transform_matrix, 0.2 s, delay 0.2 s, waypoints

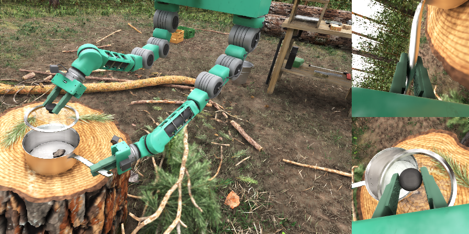R 799 -151 796, 78 -5 -63, 7 -98 16, 40. L 839 96 673, 95 -30 -4, -7 -7 -100, 13. Camera 1130 590 1252, -71 -44 -55, -57 82 7
right matrix: 0.625 0.068 0.778 0.799 0.169 -0.984 -0.050 -0.151 0.762 0.163 -0.627 0.796; gripper: 0.040
left matrix: -0.296 -0.066 0.953 0.839 -0.951 -0.073 -0.301 0.096 0.089 -0.995 -0.041 0.673; gripper: 0.013

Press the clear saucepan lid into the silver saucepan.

right matrix: 0.617 0.165 0.769 0.849 0.258 -0.966 0.001 -0.075 0.743 0.198 -0.639 0.786; gripper: 0.030
left matrix: -0.299 -0.082 0.951 0.839 -0.950 -0.062 -0.305 0.095 0.084 -0.995 -0.059 0.673; gripper: 0.008
